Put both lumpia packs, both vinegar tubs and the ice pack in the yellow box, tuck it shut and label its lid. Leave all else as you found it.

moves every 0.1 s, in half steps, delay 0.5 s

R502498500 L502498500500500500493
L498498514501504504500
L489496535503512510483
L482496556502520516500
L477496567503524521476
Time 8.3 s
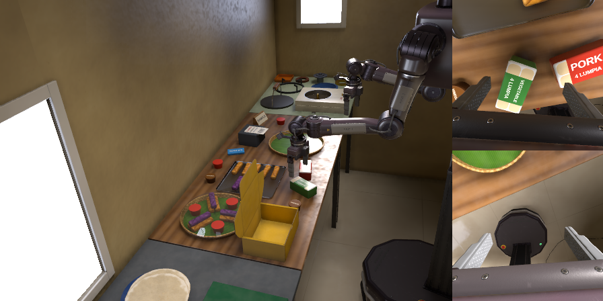C528 R631708711500600500562500578110e709675674 L554740635500600500562500578110e636674597

L479496566507526519500
L484498556510528517500
R504500499 L488498545510530517500
L493498537510530516500
L496500530513530512500
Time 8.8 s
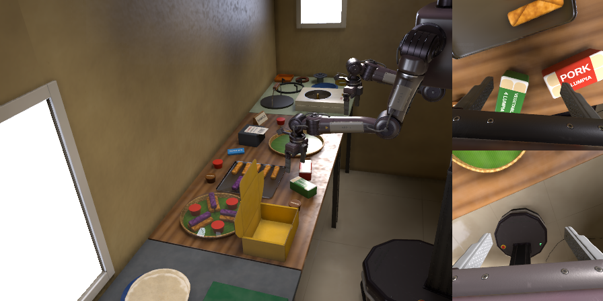C528 R630708711500600500562500578110e709675675 L550740646489599503572506569088e633673597

L498500526513530512500
L501500520513530510500
R502498500 L504500517513532508500
L511500512511532506500
L518498504510532503500
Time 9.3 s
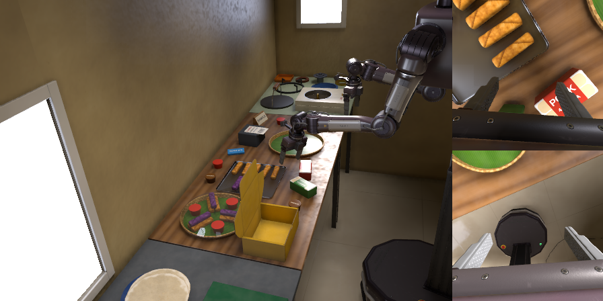C528 R631708711500600500562500578110e709675674 L546740658478596515586512550086e631673597

L527494498508534499500
L536492489505534497500
L543490480501532492500
L550488473498532488500
L554496473496530485500
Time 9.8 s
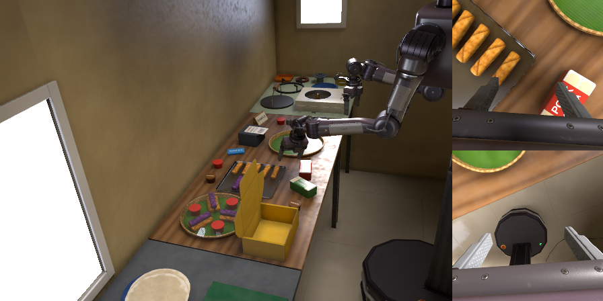C528 R631708711500600500562500578110e709675674 L548740662479592534597514521086e633673597

L554512477496528485500
L542524488498520488500
L524532501499510494500
L509526507
hold
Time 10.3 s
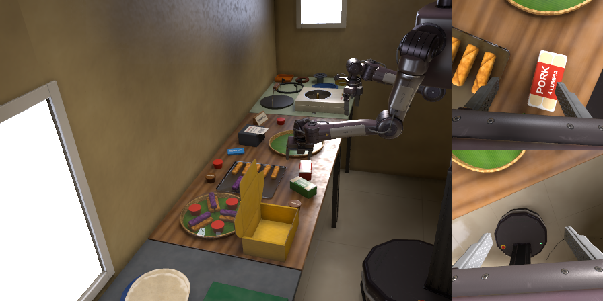C528 R631708711500600500562500578110e709675674 L560739657498592538599506490086e635674599

hold
hold
hold
hold
L504496501
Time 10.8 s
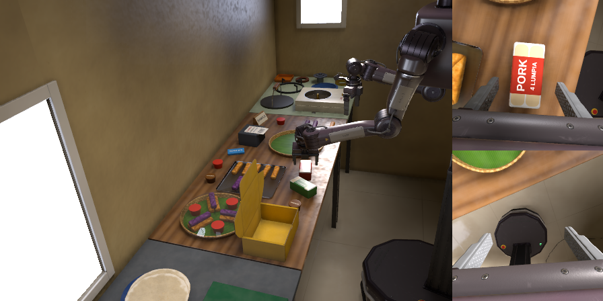C528 R630708711500600500562500578110e709675674 L565745656507593537598500480086e633673598

L506496501
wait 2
L502500502
L503510506
L503524510
L504530513
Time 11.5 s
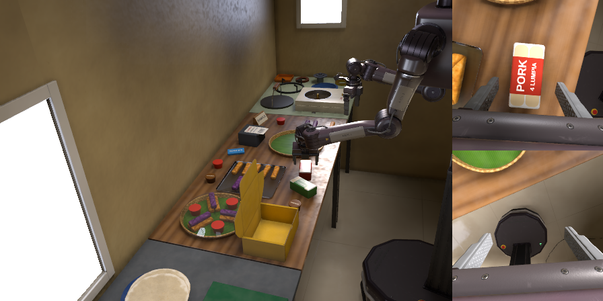C528 R630708711500600500562500578110e709675674 L566745656507593537598500480086e634673598

L504530513
L504526513
L505520511
L503512506
L502506502
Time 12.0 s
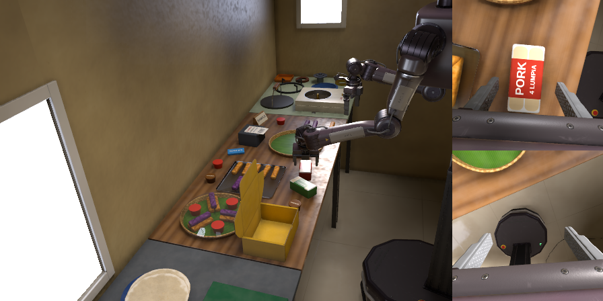C528 R631708711500600500562500578110e709675674 L566749658507593537598500480086e632673598

L502500500500502500500
hold
hold
L502498500500500500467
hold
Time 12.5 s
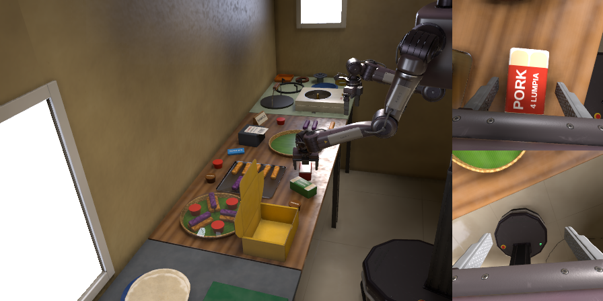C528 R630708711500600500562500578110e709675674 L566755661507593537598500480086e630673598

hold
hold
hold
hold
hold
L504498499500500500496
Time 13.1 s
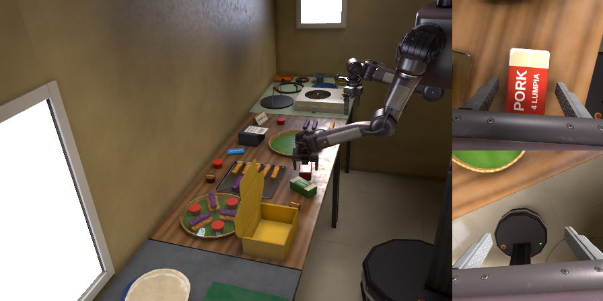C528 R631708711500600500562500578110e709675674 L566755661508593537598500479075e630672598

hold
L502498500
L502498500
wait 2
R509508519502502502493 L502472500
R518518543503504505481 L502446500e518504513
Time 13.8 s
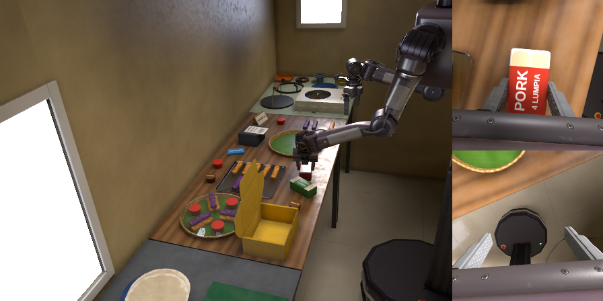C528 R631708711500600500562500578110e709675674 L566755661508593537598500479056e630672598

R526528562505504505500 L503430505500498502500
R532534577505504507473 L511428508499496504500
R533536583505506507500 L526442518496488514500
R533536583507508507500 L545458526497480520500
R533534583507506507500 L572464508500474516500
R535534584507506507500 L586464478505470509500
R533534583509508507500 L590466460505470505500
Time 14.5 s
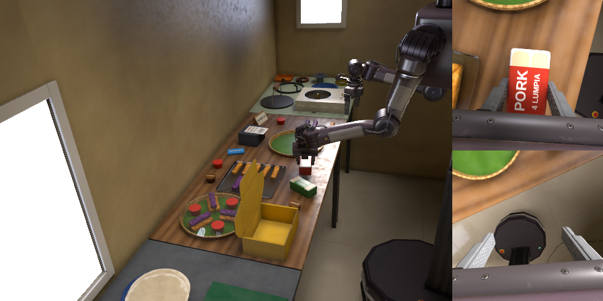C528 R633712719498600502564499577095e712675677 L566746661507593537598500480056e634673600

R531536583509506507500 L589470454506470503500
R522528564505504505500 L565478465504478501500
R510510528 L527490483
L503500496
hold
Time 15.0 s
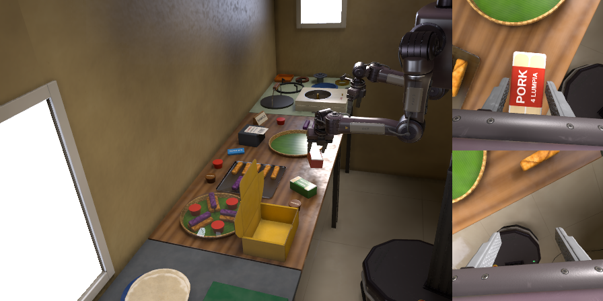C528 R642722743492599508568500573082e716676682 L581733663488593535599512500052e655676588

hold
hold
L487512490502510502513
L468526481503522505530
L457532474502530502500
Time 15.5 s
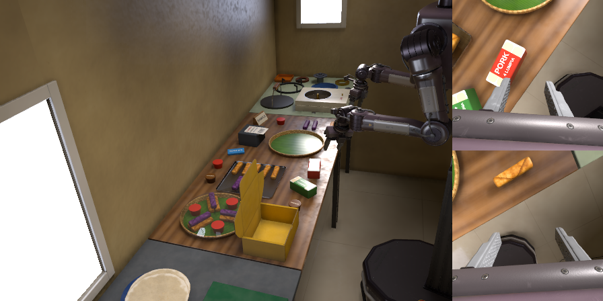C528 R647728756489599512571499570082e717675687 L594728656482592535598513516052e667672574

L451532471500534498532
L449524487499532492500
L453514508496528483500
L462520527495522481500
R502500500 L473530537494518483500
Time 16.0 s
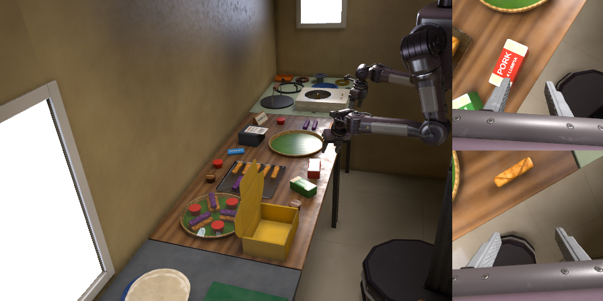C528 R647728756489599512571499571082e717675687 L590732653484591538599515505061e664673578

L488534527
L500532514
L507520505500500500500
hold
hold
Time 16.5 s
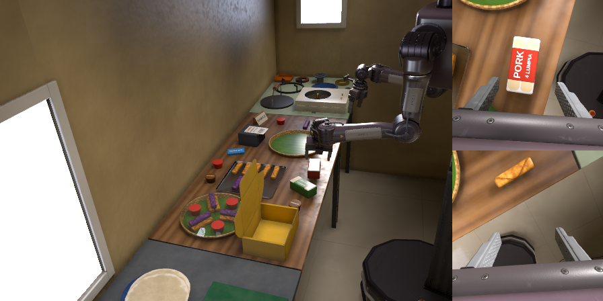C528 R647728756489599512571499571082e717675687 L577739654503592538598504480086e645676592

hold
hold
hold
L503512505
L505526509
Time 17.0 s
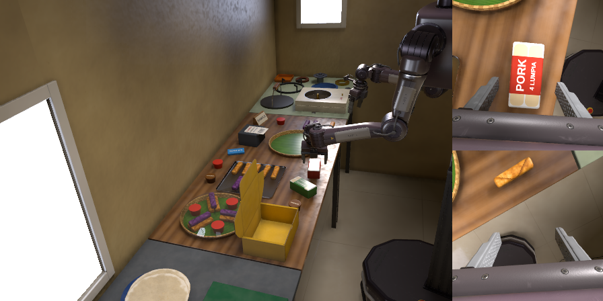C528 R647728756489599512571499571082e717675687 L576745658509593537597500476086e638675594

L505530511
L504530513
L505526511
L505520507
L504512503
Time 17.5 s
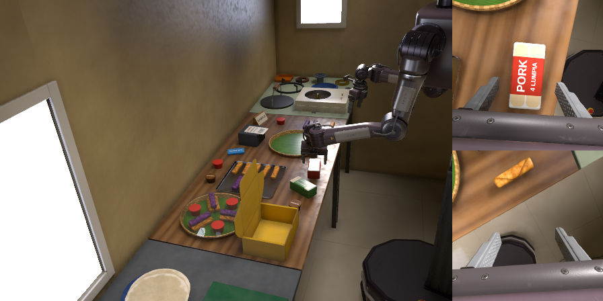C528 R647728756489599512571499571082e717675687 L576747659509593537597500476086e638675594

L502504500
L502500500
hold
hold
L502498498500500500467
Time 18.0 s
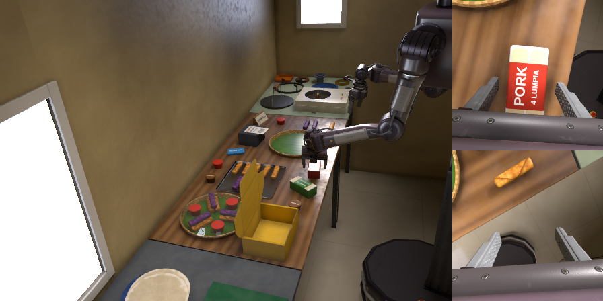C528 R647728756489599512571499571082e717675687 L577755662509593537597500476086e635674593

hold
hold
hold
hold
hold
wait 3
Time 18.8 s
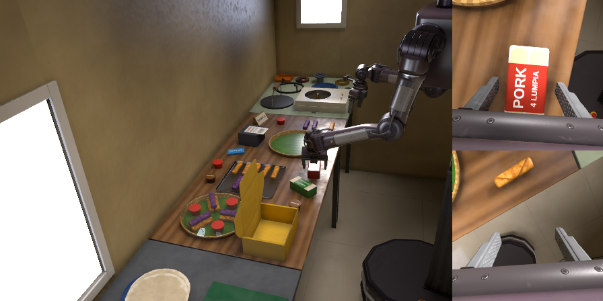C528 R647728756489599512571499571082e717675687 L577755662509593536597500476082e635674593

L500500500500500500495
hold
hold
L502500498
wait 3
R520504517502504502500 L502474498
R539512538504508503500 L502448498
R559518557503510505500 L504430503500500502500
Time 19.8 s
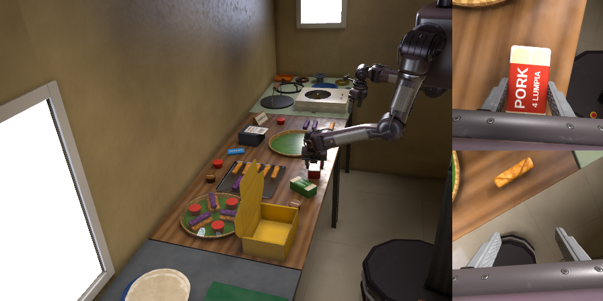C528 R647728756489599512571499571082e717675687 L577755662509593537597500476056e635674593

R569520570505512507500 L516428502499496504500
R569522570505512507500 L540442503501486510500
R564520563505512505500 L566456505500478514500
R552514550506510503500 L583458495498472512500e596498436
R538508535506508503500 L589456482497470506500
R518504517 L586456478498470502500
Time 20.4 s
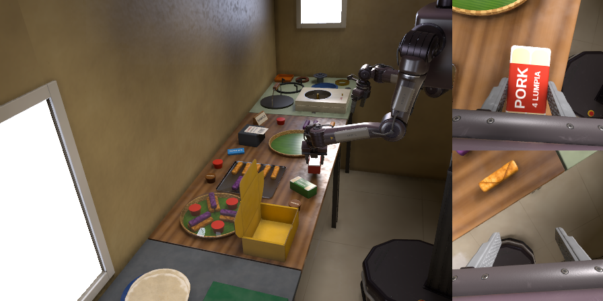C528 R656731766487598515575500566082e720675688 L577744662508593536597501477056e640675595

L576460476500470500500
R498498498 L559470480502474498500
L542478486502480498500
L521488493502490498500
hold
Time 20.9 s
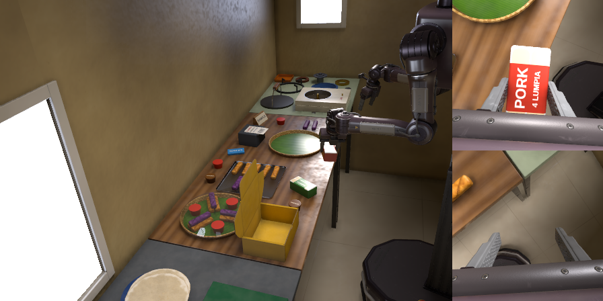C528 R670736780485597520581500559082e722675691 L598731661491594534600509500056e663673576

L502500500500500500500
hold
hold
hold
hold
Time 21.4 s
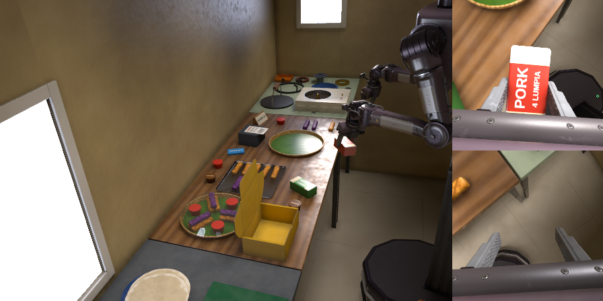C528 R670736780485597521581500559082e722675692 L609725657486593533598508518056e667669565

R501498496 L501498496
R501496496 L499500494
hold
hold
hold
B501501502
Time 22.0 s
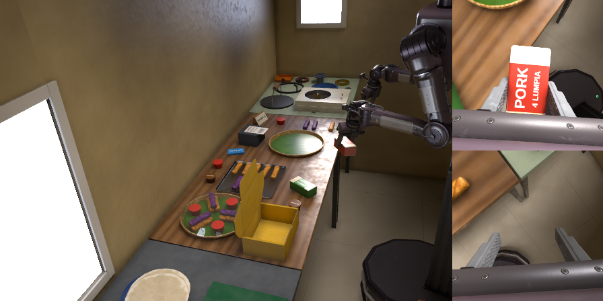C528 R670736780485597521581500559082e722675691 L609725657486594533598508518056e666669564

B506503508
L500498498 B513508518
B520513529
B527517538
B533520547
B538524555
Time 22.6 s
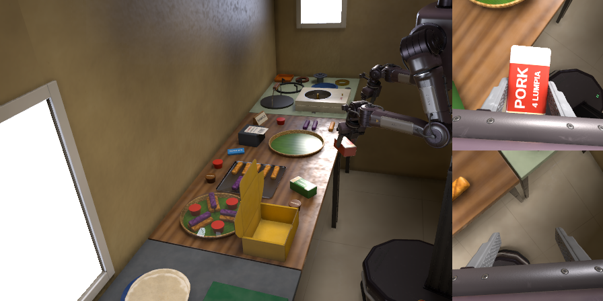C528 R669736780485597521581500559082e720675692 L609725656486594533598508519056e666669564

B541528561
B545531566
B548533572
B551535576
B552536578
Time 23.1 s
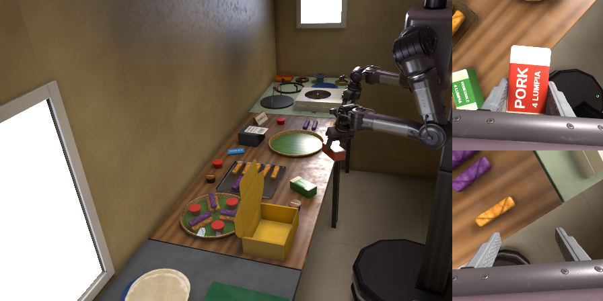C528 R631736775482597518572500570082e691675696 L589725645481594530594508532056e657669561

B553536578
B552536577
B551535576
B548533573
B545531568
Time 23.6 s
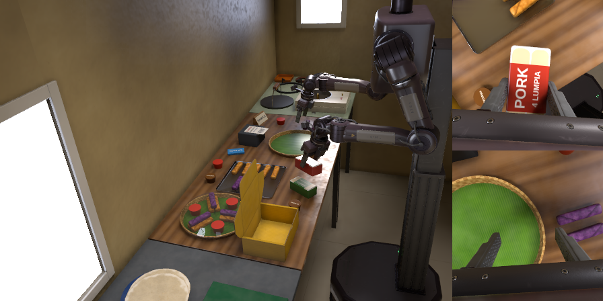C528 R568736755479597513553500585082e650675693 L559725618475594525584508554056e646669554

B542528562
B538525555
R504498501 B533521547
B527517539
B520513530
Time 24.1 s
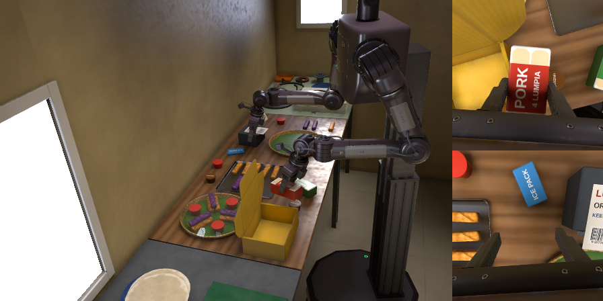C528 R501736711476597507526500597082e598675675 L532726577469594517564508576056e635669542

B513508520
B507504510
hold
hold
hold
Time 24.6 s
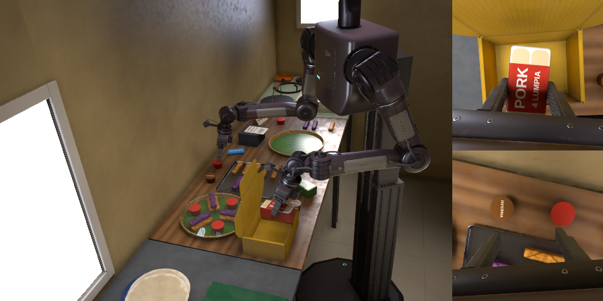C528 R462736667475597502504499600082e563675652 L520726543466594510547508588056e629669530

hold
hold
hold
hold
hold
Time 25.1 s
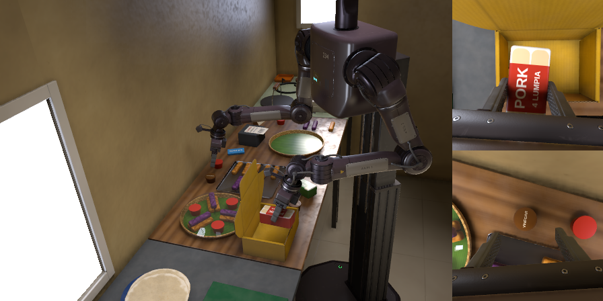C528 R458735662475597501502500600082e560675650 L520725539465593508544508589056e628669529

R502502500 L500500502
R498518498 L481510503497494504500
R493536495 L465524503497486508500
R491548493 L466538499497488506500
R489550492500500502500 L474548498497492504500
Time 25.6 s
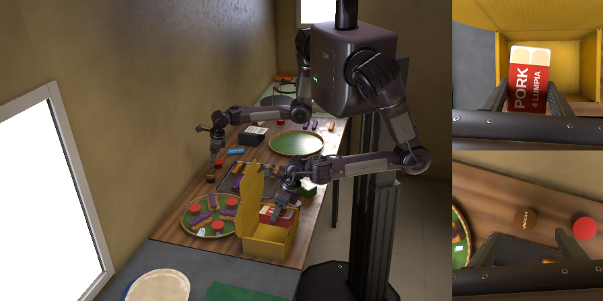C528 R458736661475597501502500600082e560675650 L520726539466594509544508589056e628669529

R490546497 L486554500
R494540499 L496556501
R494536501 L498552500500500502500
R492536501 L496548497
R492532497 L495542491
